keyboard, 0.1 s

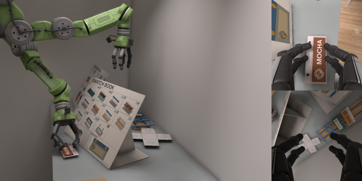R -61 169 1286, 0 100 0, 37 0 93, 63, tips 18 -40 147, 18 40 147, -18 40 147, -18 -40 147. L -251 464 971, 28 79 -54, -89 0 -47, 28, tips 18 23 145, 18 -20 144, -18 -30 147, -18 29 146. Base. Camera 496, 1 22 97, 100 -6 0

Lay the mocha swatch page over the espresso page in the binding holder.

L> r1 x1
